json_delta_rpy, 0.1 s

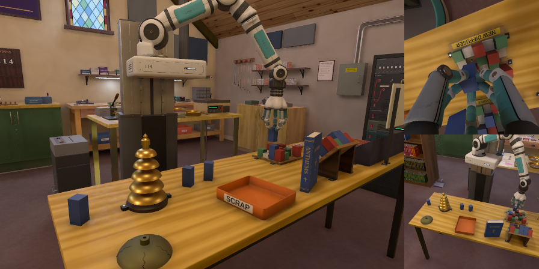R 289 519 870, 0 0 -100, 87 49 0, 25, tips 0 -21 145, 18 -2 145, 13 14 144, -13 18 146, -24 -8 146. Camera 1189 -279 1055, -89 41 -19, 42 91 2

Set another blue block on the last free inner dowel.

{"arm": {"position": {"x": 0.0, "y": 0.0, "z": -8.9}, "grip": 0.07}}
